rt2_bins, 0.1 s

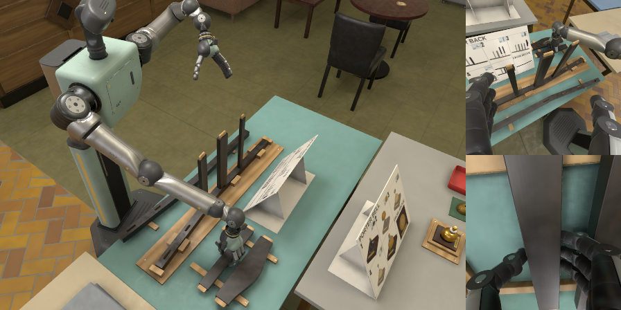R 688 -282 30, -5 -16 -99, 96 -28 0, 39, tips 0 -28 144, 23 28 146, 0 28 146, -23 28 146. L 422 234 526, 42 -60 -68, -74 -66 13, 126, tips 0 76 145, 23 -74 147, 0 -74 147, -23 -74 147. Base. Camera 914 -978 1375, -21 67 -71, 94 33 3

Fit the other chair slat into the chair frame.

0 128 128 128 128 128 128 207 128 128 128 128 128 128 128 128 128 128 128 128 128 128 128 128 128 128 0 128 128 128 128 128 128 128 128 128 128 128 128 128 128 128
